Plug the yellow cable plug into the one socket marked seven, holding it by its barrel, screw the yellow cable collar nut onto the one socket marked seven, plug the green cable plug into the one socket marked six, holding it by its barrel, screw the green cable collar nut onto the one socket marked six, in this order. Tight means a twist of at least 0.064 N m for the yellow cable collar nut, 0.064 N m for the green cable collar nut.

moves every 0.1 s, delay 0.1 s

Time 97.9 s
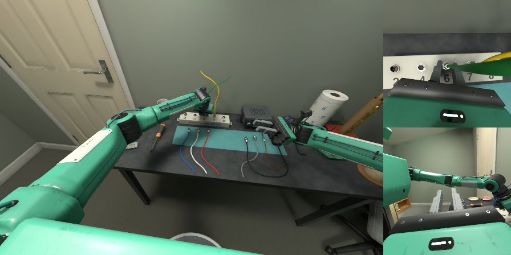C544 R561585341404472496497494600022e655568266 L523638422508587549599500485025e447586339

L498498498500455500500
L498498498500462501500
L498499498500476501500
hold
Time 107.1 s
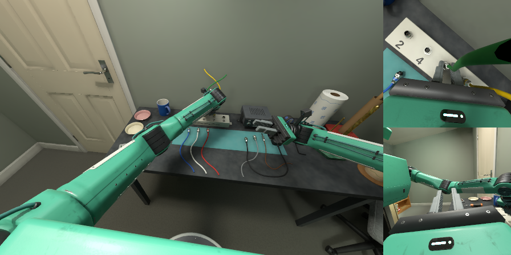C544 R561585341404472496497494600022e655568266 L522637422484587548595500531017e461598332

L500500499500545500500
L500500499500546500500
L500500499500545501500
L500499499501545501500
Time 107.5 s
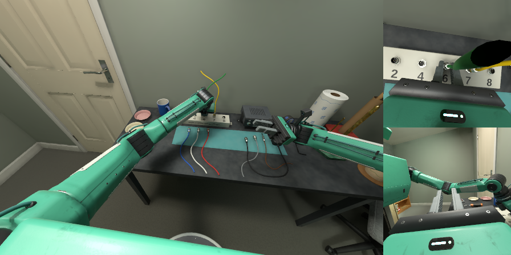C544 R561585341404472496497494600022e655568266 L523637422513587548597499475017e448602333

L500499499501546500500
L499499499501546500500
L499499499501546501500
L499500498501545501500
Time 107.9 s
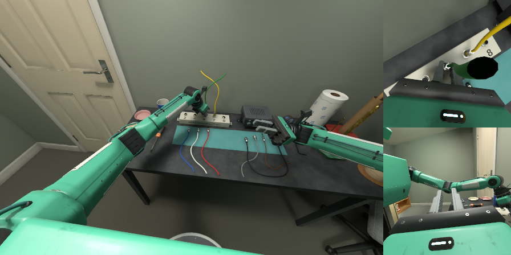C544 R561585341404472496497494600022e655568266 L524637422541586530560499420017e442600334

L499500498501541501500
L499500499501533501500
R499499499 L499500499501519500500
hold
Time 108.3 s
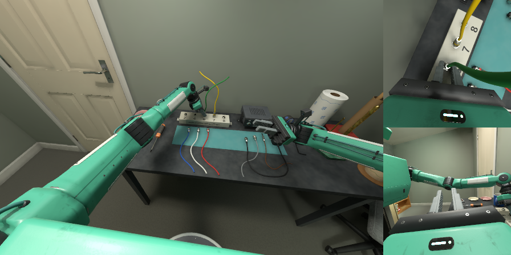C544 R561585341404472496497494600022e655568267 L524638421550587500502499400017e455587337

hold
L498499499
R499499499
hold
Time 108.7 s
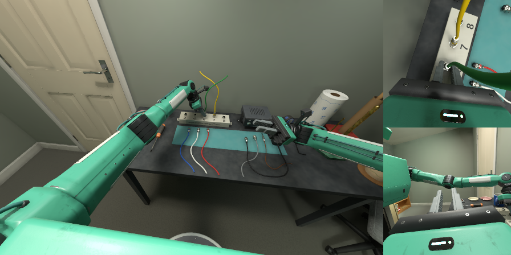C544 R561585341404472496497494600022e655568266 L524638421550586500500500400017e455587337

hold
hold
L499499500500491500510
L499500500500480500508
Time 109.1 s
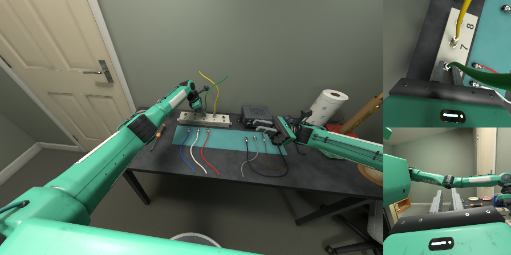C544 R561585341404472496497494600022e655568266 L523638421550586500501499400019e453589337

L499500499500467500500e476532491
L498498499500457500500e481535488
L499498499500450500500
L499498500500448500500
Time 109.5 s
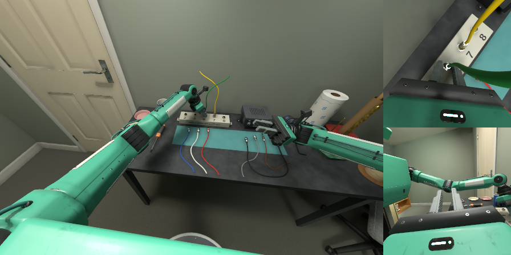C544 R561585341404472496497494600022e655567266 L523638422545587521543500410025e445599334

L499499500500447499500
L498500500500446499500
L498500499500446500500
L498499499500445500500
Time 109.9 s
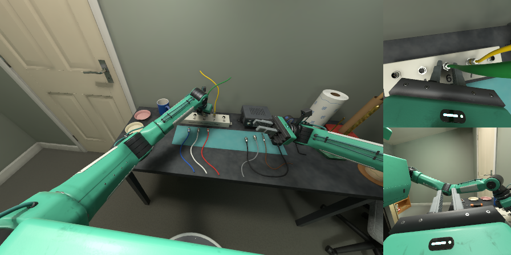C544 R561585341404472496497494600022e655567266 L523638422517587547594500465025e449605331

L498499499500449500500
L498499498500456500500
L498499498500471500500
L498499498
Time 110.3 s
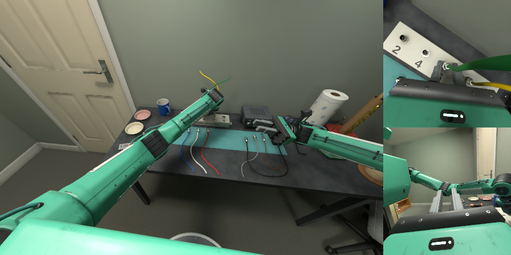C544 R561585341404472496497494600022e654567266 L522638422479586546591500542025e470597330

hold
L498499498499500500500
hold
L500499499500500500500
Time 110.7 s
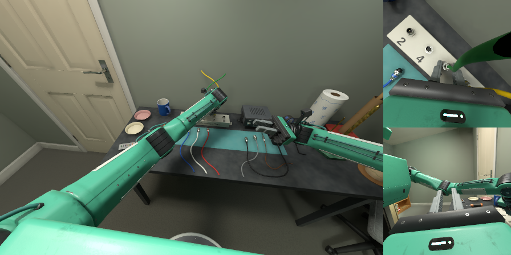C544 R561585341404472496497494600022e655567266 L522638422477587544589500546025e471597330

L499499499
hold
L498499499500501500490
L499499499500507500500
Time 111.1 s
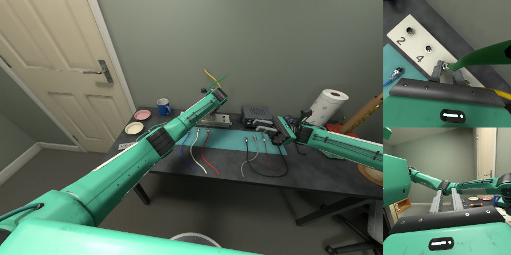C544 R561585341404472496497494600022e655567266 L522637422477587545589500546025e471597330

L499499499500515500500e484506502
L500499500500527500496
L500499500500538500500
L500499499500545500500
